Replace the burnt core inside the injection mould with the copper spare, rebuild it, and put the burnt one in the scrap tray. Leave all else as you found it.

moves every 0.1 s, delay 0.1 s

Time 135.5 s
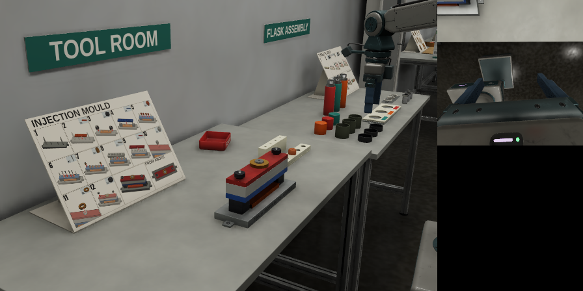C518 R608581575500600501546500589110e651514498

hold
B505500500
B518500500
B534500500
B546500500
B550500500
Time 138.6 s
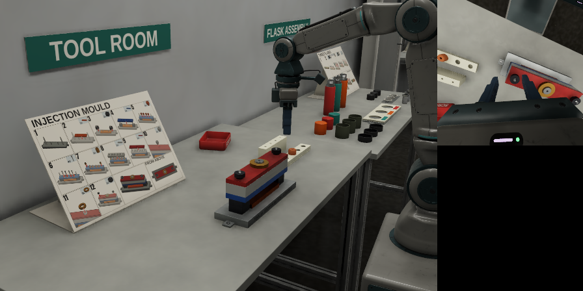C518 R546598570501600500482500402048e611516516

R491504496500521500500
R495502498500512501500
R495502498500510501500
R495502498500509500500e491501492
R497501499500506500500e490501490
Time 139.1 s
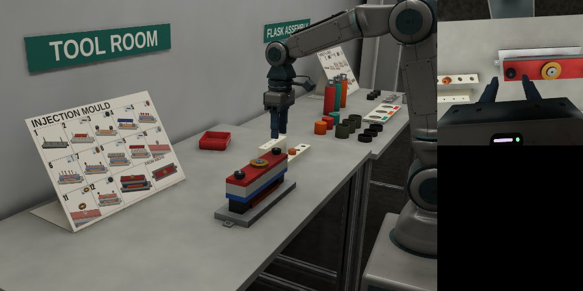C518 R541600569500600500448500415048e606517516

R498500498501503500500
hold
R501500501500500500500
hold
hold
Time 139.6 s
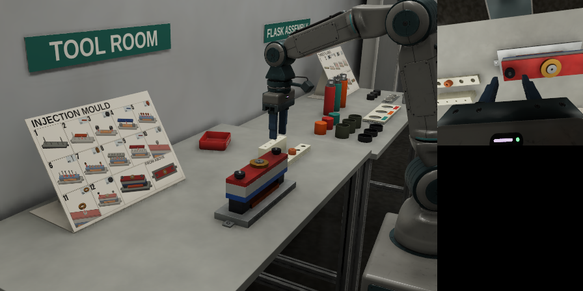C518 R540600568500600500446500416048e605517514

R499511501
R498526502
R498532502
R500528501
R501517500
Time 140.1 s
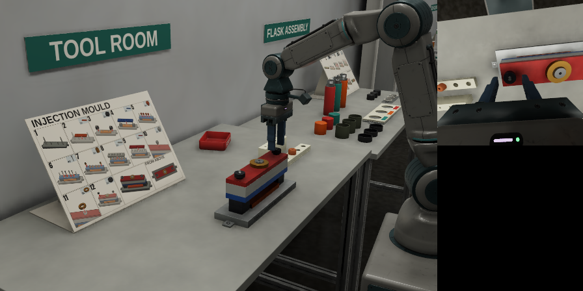C518 R540610569500600500446500416048e601518515

R500508500
hold
hold
R500499500500501500469
hold
hold
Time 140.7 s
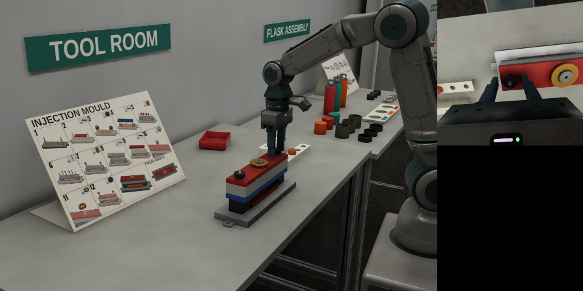C518 R540613569500600500446500416036e599518516

R500500500
R500500500500499500500
R500500500500482500500
R500500500499459501500
R500500500499445501500
R500500500499441501500
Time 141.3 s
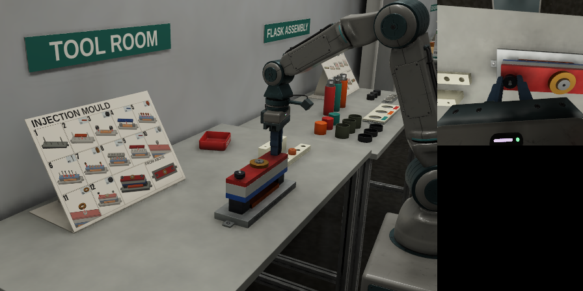C518 R540613569500600500470500405027e599518516

R500500500499440500500
R500500500499440500500
R500500500499440500500
R500500500499440500500
R500500500499440500500
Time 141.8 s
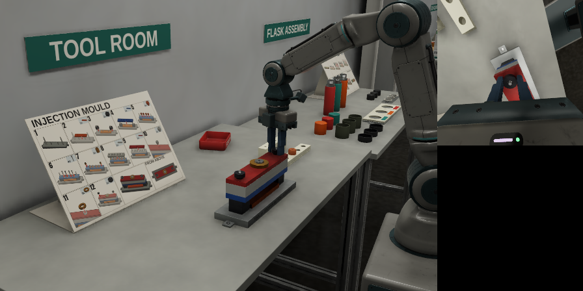C518 R540613569500600501570501428027e601518518

R500500500499440500500
R500500501499440500500
R500500501499440500500
R500500501499440500500
R500500501499440500500
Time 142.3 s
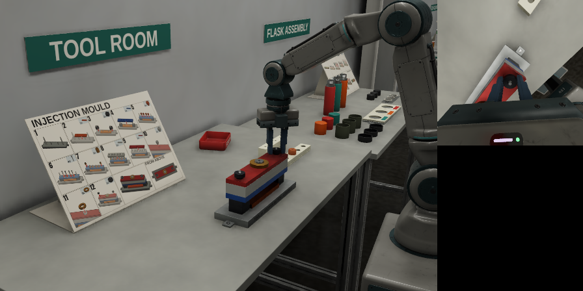C518 R540613569500600500596500528027e602518520

R500500501499440501500
R500500501499440501500
R500500501499440501500
R499499501499440501500
R499499500499440501500
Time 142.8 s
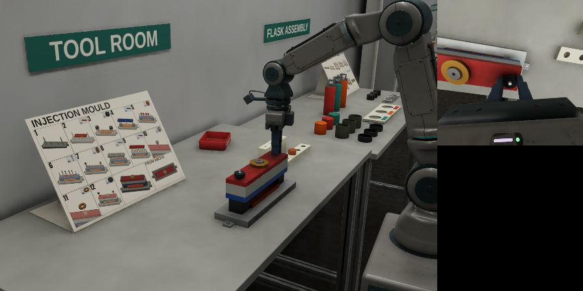C518 R540613569500600500520500598027e603518521

R499499500499440501500
R499499500499440501500
R500499500499441501500
R500499500499441501500
R500499500499440501500
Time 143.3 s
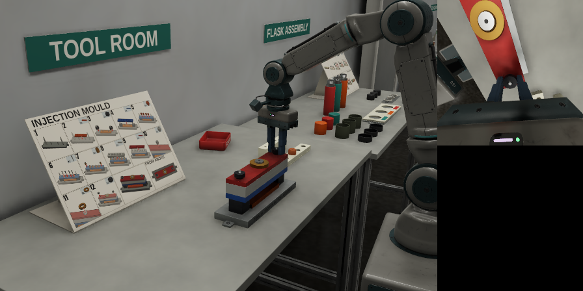C518 R540613569500600500417500556027e605518523

R500499500499439501500
R500499500500440501500
R500499500500440501500
R500499500500441501500
R500499500499457501500
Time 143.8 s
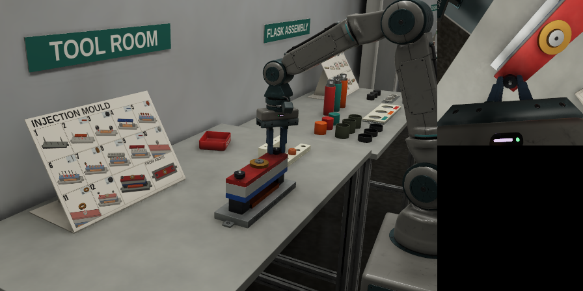C518 R540613569501600500412501452027e606518525

R500499500499481501500
hold
hold
R500499500500524500515
R500499500500548500509
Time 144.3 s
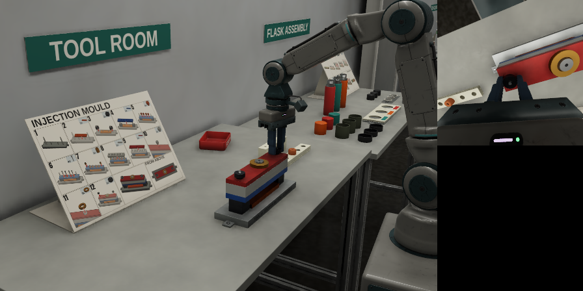C518 R540613569500600500428500430027e606518525

R500500500500559500500
R500501500500559500500
R500500500500560500500
R500500500500560499500
R500500500500560499500
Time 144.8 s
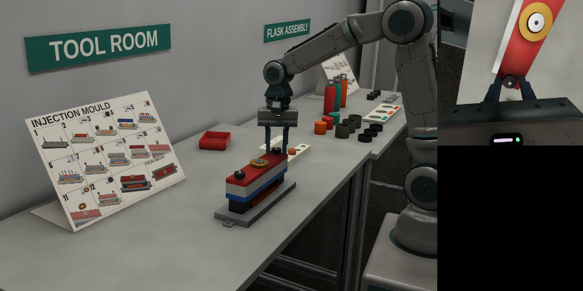C518 R540613569500600500402500520036e605518523

R500500500500560499500
R500500499501560499500
R500500500501560499500
R500500500500560499500
R500500500500560500500
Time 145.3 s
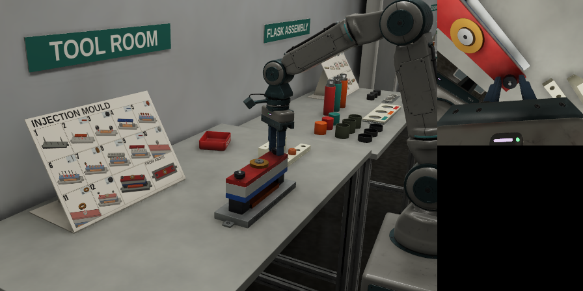C518 R540613569500600500472500596036e604518522

R500500500500559500500
R500500500500559499500
R500500500500560499500
R500500500501560499500
R500500500501560500500
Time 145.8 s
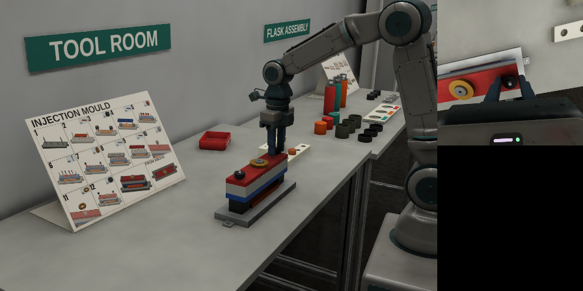C518 R540613569500600500572500570036e603518521

R500500500500560500500
R500500500500560500500
R501500500500560499500
R500500500500560499500
R500500500500560500500
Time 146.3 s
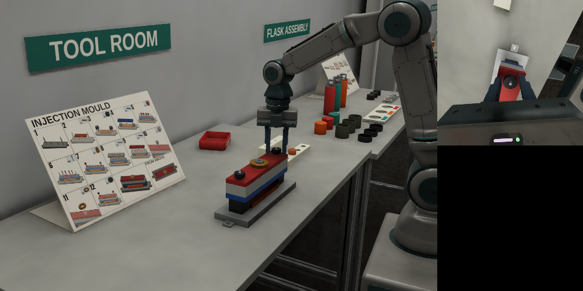C518 R540613569500600500595500469036e602518519

R500500500501560500500
R500499500501559499500
R500500500500559499500
R500500500500560500500
R500500500501560500500
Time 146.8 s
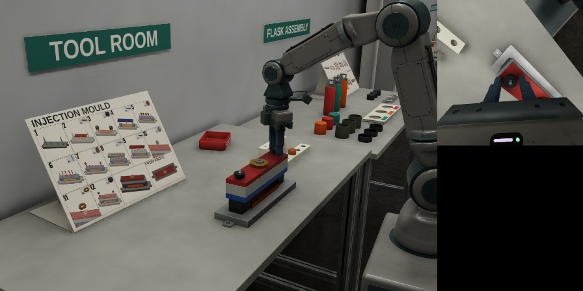C518 R540613569500600500518500402036e600518517

R500500500501556499500
R500500500500536499500
R500500500500514500500
hold
hold
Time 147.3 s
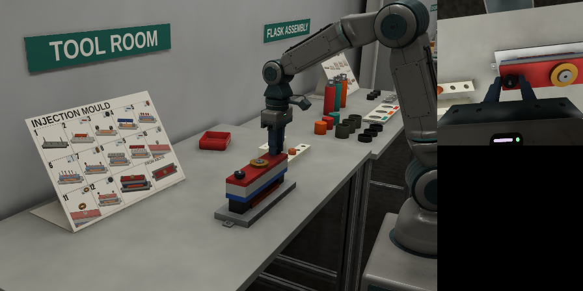C518 R540613569500600500445500416036e599518516

R500499500500476500486
R500499500500452500500
R500500501500441501500
R500500500499440501500
R500500500499440500500
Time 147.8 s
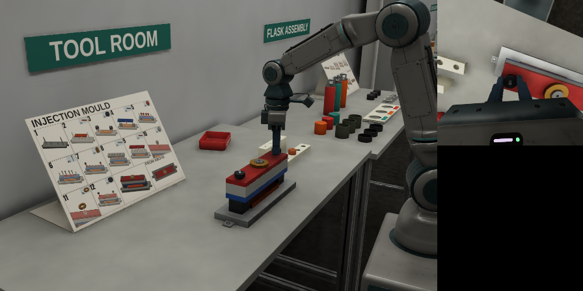C518 R540613569500600500497500400026e600518517

R500500500499440500500
R500500500499440501500
R500500501499440501500
R500500501500440500500
R500500501500440500500
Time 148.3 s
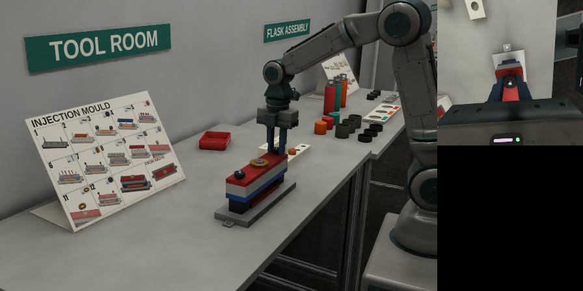C518 R540613569500600500587500450025e602518519

R500500501500440501500
R500500501499440501500
R500500501500440500500
R500500501500440500500
R500500501500440501500
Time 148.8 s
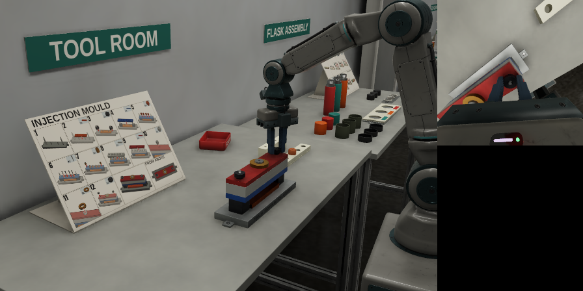C518 R540613569500600500578500562025e603518520

R499500501500440501500
R499500501500440501500
R499500501499440501500
R499500501499440501500
R499500500500440501500
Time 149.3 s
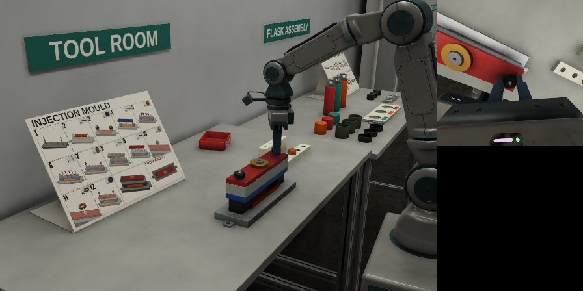C518 R540613569500600500492500600025e604518522

R499500500500440501500
R499500500500440501500
R499500500500440501500
R500500500499440501500
R500500500499440501500
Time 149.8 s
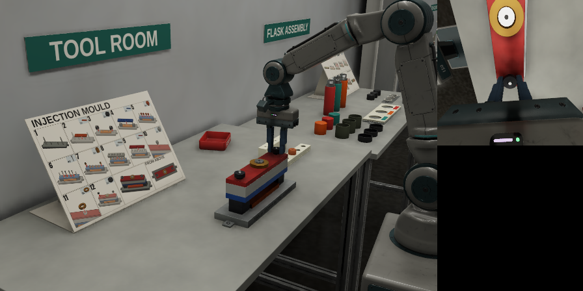C518 R540613569500600500408500540025e605518523

R500500500500440501500
R500499500500440501500
R500499500500444501500
R500500500500464501500
hold
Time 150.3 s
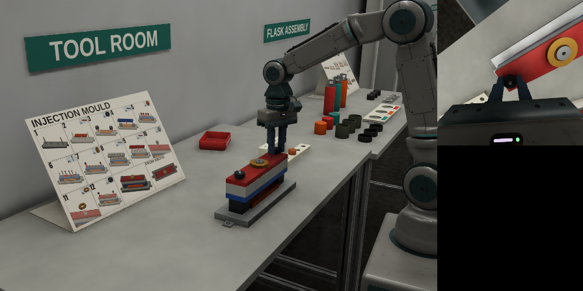C518 R540613569500600500421500439025e606518525

R500500500499498500500
hold
hold
R500500500500524500515
R500500500500548500511
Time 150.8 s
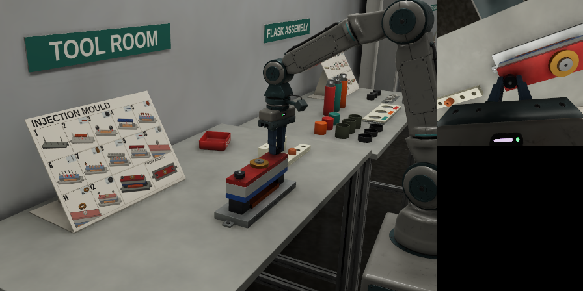C518 R540613569500600500429500430025e606518525

R500500500500559500500
R500500500500560499500
R500500500500560499500
R500500500500560499500
R500499500501560499500
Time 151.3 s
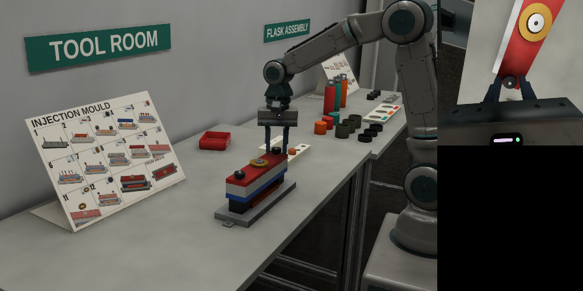C518 R540613569500600500405500531036e605518523

R500499500501560499500
R500500500500560500500
R500500500500560500500
R500500500500560499500
R500500500500559499500
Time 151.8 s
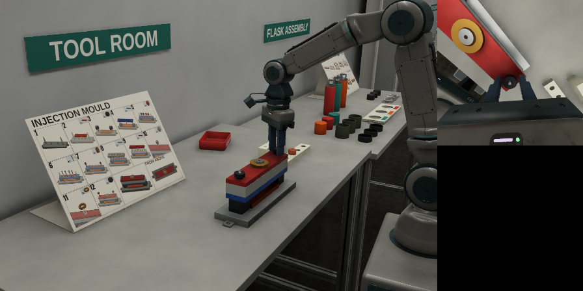C518 R540612569500600500472500596036e604518522

R500500501500559499500
R500500500500560500500
R500500500501560500500
R500500500501560499500
R500500500500560499500
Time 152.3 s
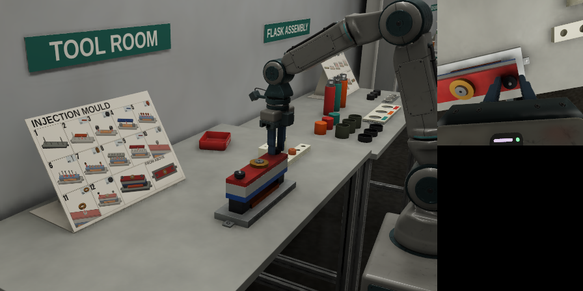C518 R540612569500600500579500562036e603518520

R500500500500560500500
R500500500500560500500
R500500500500560500500
R500500500500560500500
R501500500500560499500
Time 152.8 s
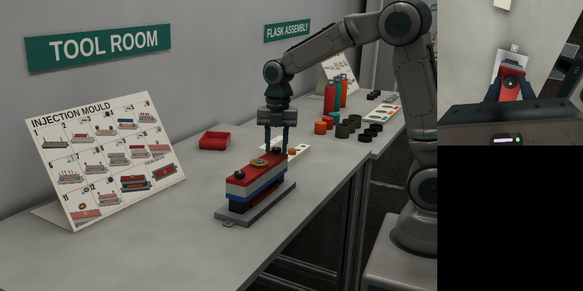C518 R540612569500600500595500469036e602518519

R500500500500560499500
R499500500501559499500
R500500500501559500500
R501500500501560500500
R500500500500560500500
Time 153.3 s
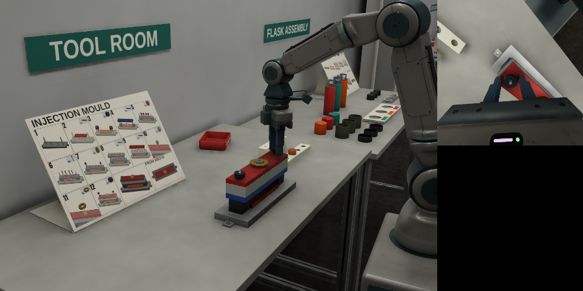C518 R540612569500600500518500402036e601518517

R500500500500556499500
R500500500500536499500
R500500500500514500500
hold
hold
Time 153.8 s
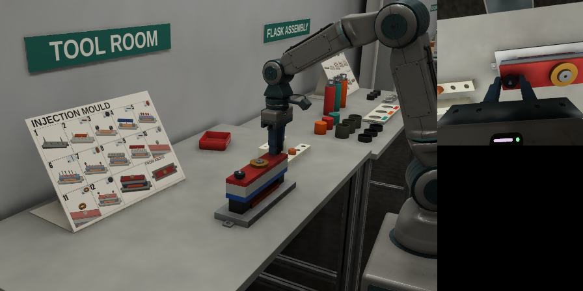C518 R540613569500600499445500416036e600518516

R500500500500476500486
R500500500500452500500
R500499500500441500500
R500499500500440501500
R500499500500440501500
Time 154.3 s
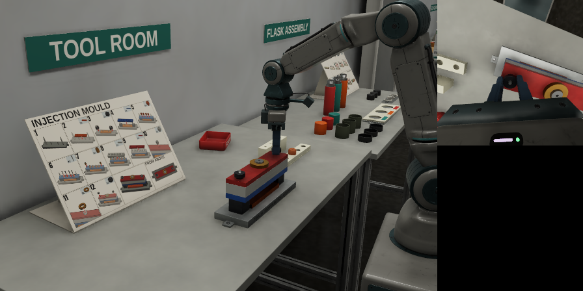C518 R540613569500600500507500400027e601518517

R500499500499440500495
R500499500499440500500
R500499501499440500500
R500499501499440501500
R500499501500440501500
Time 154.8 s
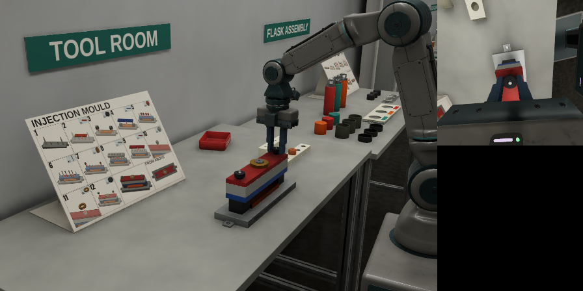C518 R540612569500600500592500460027e602518519

R500499501500440501500
R500499501500440500500
R500499500500440500500
R500500500500440501500
R500500500500440501500
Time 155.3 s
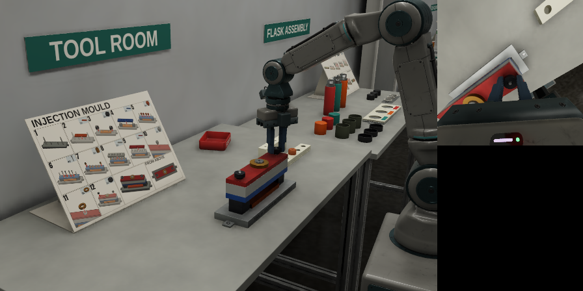C518 R540612569500600500584500554026e603518520

R501500500499440500500
R501500500499440500500
R501500500500440500500
R501500500500440501500
R501500500499440501500
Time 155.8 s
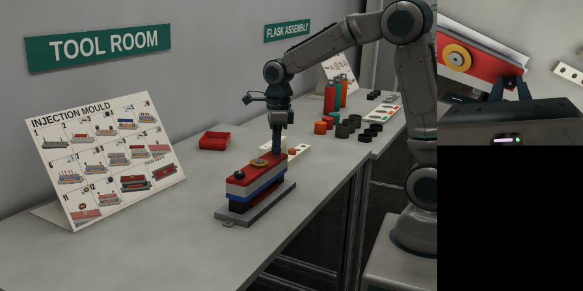C518 R540612569500600500492500600025e604518522

R501500501500440500500
R500500501500440500500
R500500501500440500500
R500500501500440501500
R500500501500440501500
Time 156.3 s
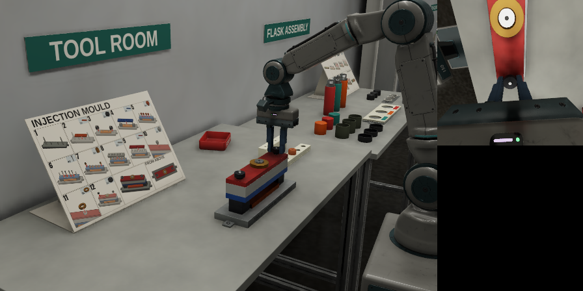C518 R540612569500600500408500540025e605518523

R500499501500440501500
R500499501500440501500e500500500
R500499501500444501500
R499499501500465501500
R499500501500486501500
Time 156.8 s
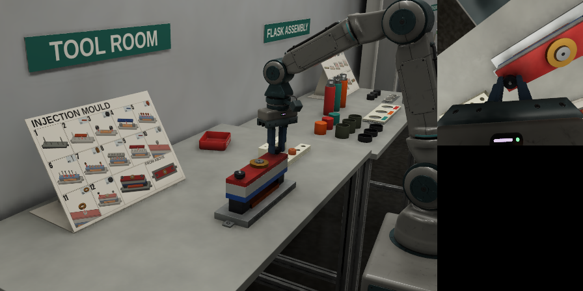C518 R540612569500600500421500439025e606518524

hold
hold
R499500501500525500515
R499500501500549500511
R500500500500560500500
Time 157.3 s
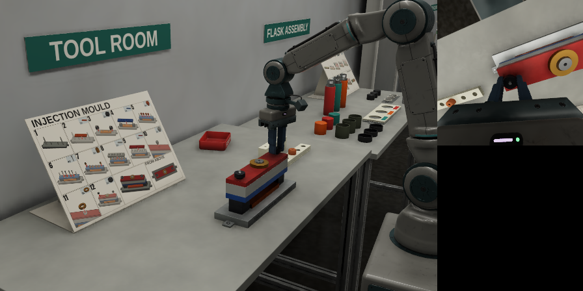C518 R540612569500600500415500447040e605518524

R500499500500560500500
R500499500500560499500
R500500500500560499500
R500501500500560499500
R500500500501560499500
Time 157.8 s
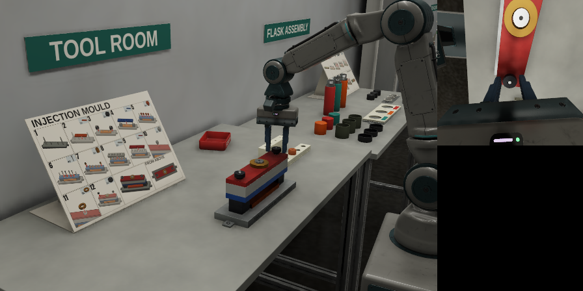C518 R540612569500600500409500541036e605518523

R500500500501560499500
R500500499500560500500
R500500500500560500500
R500500500500560500500
R500500500500559499500
